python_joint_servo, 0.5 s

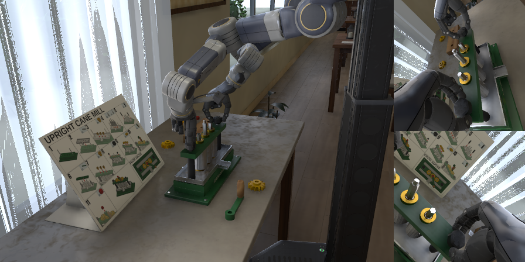R joints 25 50 -106 113 10 -95 92, 371 -18 174, 0 0 -100, 100 -4 0, 27, tips 13 25 124, 24 67 125, 6 67 125, -10 40 62, -21 40 56. L joints -28 76 109 89 -56 -104 -149, 430 211 175, 0 0 -100, -13 99 0, 27, tips 17 -25 125, 24 -68 125, 5 -67 125, -9 -40 62, -21 -39 56. Torso joints 680. Base. Camera 241 1200 622, 15 -91 -37, -99 -15 -3
right.servo_j([0.442, 0.874, -1.858, 1.978, 0.181, -1.663, 1.609])
right.gripper.move(0.027)
right.move_thumb(0.013, 0.025, 0.124)
right.move_index(0.024, 0.067, 0.125)
right.move_middle(0.006, 0.067, 0.125)
right.move_ring(-0.010, 0.040, 0.062)
right.move_little(-0.021, 0.040, 0.056)
left.servo_j([-0.494, 1.319, 1.896, 1.561, -0.978, -1.813, -2.607])
left.gripper.move(0.027)
left.move_thumb(0.017, -0.025, 0.125)
left.move_index(0.024, -0.068, 0.125)
left.move_middle(0.005, -0.067, 0.125)
left.move_ring(-0.009, -0.040, 0.062)
left.move_little(-0.021, -0.039, 0.056)
torso.move(0.680)
base.move(0.000, 0.000, 0.000)

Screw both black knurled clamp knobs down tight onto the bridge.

right.servo_j([0.652, 1.319, -2.087, 1.992, 0.581, -0.742, 0.894])
right.gripper.move(0.012)
right.move_thumb(0.017, 0.038, 0.121)
right.move_index(0.023, 0.062, 0.124)
right.move_middle(0.006, 0.062, 0.123)
right.move_ring(-0.010, 0.040, 0.064)
right.move_little(-0.021, 0.039, 0.058)
left.servo_j([-0.656, 1.494, 2.178, 1.941, -0.609, -1.327, -2.131])
left.gripper.move(0.026)
left.move_thumb(0.015, -0.025, 0.124)
left.move_index(0.024, -0.066, 0.125)
left.move_middle(0.006, -0.065, 0.125)
left.move_ring(-0.010, -0.040, 0.066)
left.move_little(-0.021, -0.039, 0.060)
torso.move(0.679)
